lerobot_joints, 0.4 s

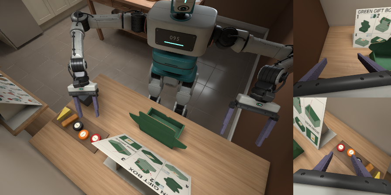R joints 106 64 -110 100 87 -50 14, 591 -310 160, 52 21 -83, 39 -92 1, 76. L joints 48 88 -32 126 73 -71 39, 484 385 246, 65 0 -76, 0 -100 0, 128. Torso joints 390. Base. Camera 791 117 850, -49 -22 -84, -36 93 -3
{"right_j1.pos": 105.7, "right_j2.pos": 64.2, "right_j3.pos": -110.0, "right_j4.pos": 99.5, "right_j5.pos": 87.1, "right_j6.pos": -50.0, "right_j7.pos": 14.4, "right_grip.pos": 59, "left_j1.pos": 47.6, "left_j2.pos": 88.2, "left_j3.pos": -32.3, "left_j4.pos": 126.1, "left_j5.pos": 73.4, "left_j6.pos": -71.2, "left_j7.pos": 39.3, "left_grip.pos": 100, "t1.pos": 389.9, "forward.pos": 0.0, "left.pos": 0.0, "turn_left.pos": 0.0}

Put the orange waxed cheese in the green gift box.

{"right_j1.pos": 92.6, "right_j2.pos": 50.4, "right_j3.pos": -104.0, "right_j4.pos": 63.9, "right_j5.pos": 112.5, "right_j6.pos": -52.5, "right_j7.pos": -31.2, "right_grip.pos": 59, "left_j1.pos": 47.6, "left_j2.pos": 88.2, "left_j3.pos": -32.2, "left_j4.pos": 126.1, "left_j5.pos": 73.5, "left_j6.pos": -71.2, "left_j7.pos": 39.2, "left_grip.pos": 100, "t1.pos": 389.4, "forward.pos": 0.0, "left.pos": 0.0, "turn_left.pos": 0.0}
